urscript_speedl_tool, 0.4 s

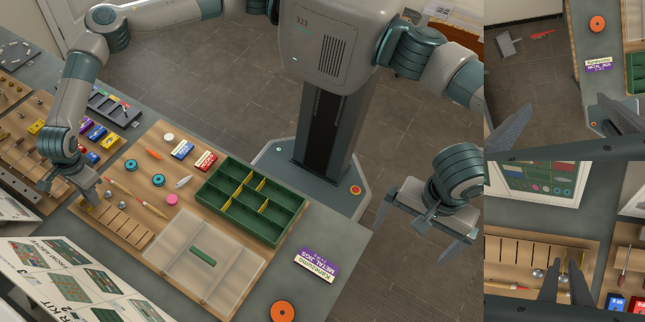R -429 996 573, 0 100 0, -82 0 57, 17. L 333 794 355, 0 100 0, -82 0 57, 128. Base. Camera 1053, -1 82 57, 100 1 0

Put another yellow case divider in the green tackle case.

speedl(in_tool([0.000, 0.001, 0.027, 0.00, 0.00, 0.00]), a=5) # right
rq_move(221) # right
speedl(in_tool([0.000, 0.000, 0.000, 0.00, 0.00, 0.00]), a=5) # left
rq_move(0) # left
set_base([0.000, 0.000, 0.000])
